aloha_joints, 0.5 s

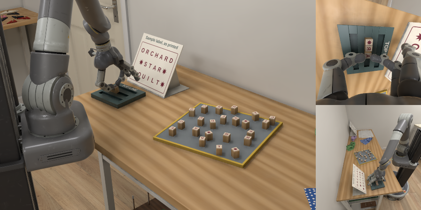R joints -51 21 11 119 -29 37 40, 329 429 47, 17 10 -98, 87 46 20, 12, tips 0 -20 158, 30 99 175, 0 15 161, -30 95 176. Torso joints 679. Base. Camera 45 -1201 748, 24 87 -44, 95 -30 -5
[-0.893, 0.369, 0.200, 2.074, -0.509, 0.651, 0.698, 0.08, 0.000, -0.020, 0.158, 0.030, 0.099, 0.175, 0.000, 0.015, 0.161, -0.030, 0.095, 0.176, 0.679, 0.000, 0.000, 0.000]

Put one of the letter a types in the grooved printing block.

[-0.837, 0.444, 0.226, 1.963, -0.418, 0.816, 0.495, 0.00, 0.000, -0.014, 0.155, 0.030, 0.099, 0.175, 0.000, 0.006, 0.155, -0.030, 0.095, 0.176, 0.679, 0.000, 0.000, 0.000]
